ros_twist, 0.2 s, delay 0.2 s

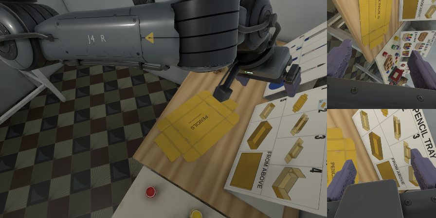R 606 -113 1153, 49 41 -77, 87 -27 41, 94. L 219 42 1026, 69 -43 -57, 49 -30 82, 94. Base. Camera 530 -448 1445, -30 45 -84, 86 50 -4

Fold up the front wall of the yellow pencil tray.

right_twist: {linear: {x: -0.096, y: 0.042, z: -0.112}, angular: {x: -0.37, y: -0.40, z: 1.18}}
right_gripper: {position: 0.094}
left_twist: {linear: {x: 0.000, y: 0.000, z: 0.000}, angular: {x: 0.00, y: 0.00, z: 0.00}}
left_gripper: {position: 0.094}
cmd_vel: {linear: {x: 0.000, y: 0.000}, angular: {z: 0.00}}
